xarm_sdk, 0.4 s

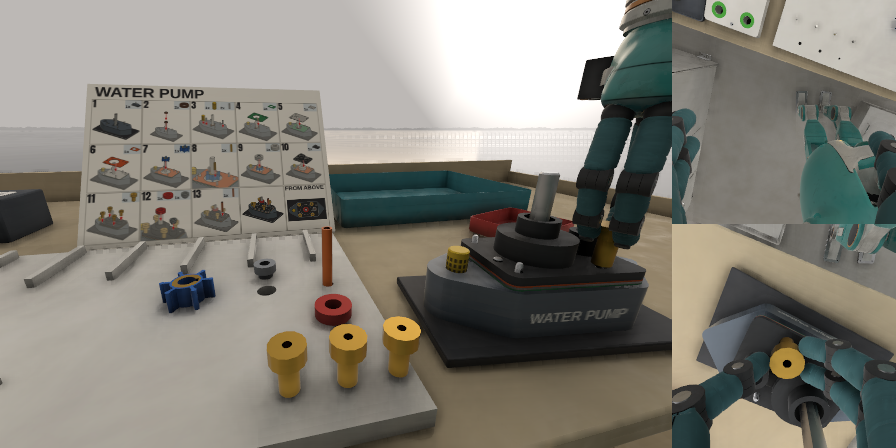R 282 -372 112, -1 0 -100, -13 99 0, 22, tips 0 -19 145, 12 19 146, -12 20 147. L 344 275 398, 0 0 -100, 0 -100 0, 126, tips 0 75 145, 12 -74 147, -12 -74 147. Base. Head -29 18. Camera 190 -45 188, 83 -45 -31, -48 -88 0
right.set_servo_cartesian([281.8, -372.3, 111.7, 180.0, -0.6, -172.3])
right.set_gripper_position(147)
right.move_thumb(0.0, -19.2, 145.2)
right.move_index(11.5, 19.4, 146.3)
right.move_middle(-11.5, 19.9, 146.7)
left.set_servo_cartesian([343.8, 275.4, 397.8, 180.0, 0.0, 0.1])
left.set_gripper_position(850)
left.move_thumb(0.0, 75.1, 145.4)
left.move_index(11.5, -74.1, 146.5)
left.move_middle(-11.5, -74.1, 146.5)
base.move(0.0, 0.0, 0.0)
head.move(-28.6, 18.3)

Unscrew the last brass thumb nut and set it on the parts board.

right.set_servo_cartesian([279.8, -372.2, 111.6, 180.5, -0.5, -208.7])
right.set_gripper_position(158)
right.move_thumb(0.0, -20.2, 145.2)
right.move_index(11.5, 19.9, 146.3)
right.move_middle(-11.5, 19.0, 146.6)
left.set_servo_cartesian([343.7, 275.4, 397.7, 180.0, 0.0, 0.1])
base.move(0.1, 0.0, 0.0)
head.move(-28.4, 18.2)
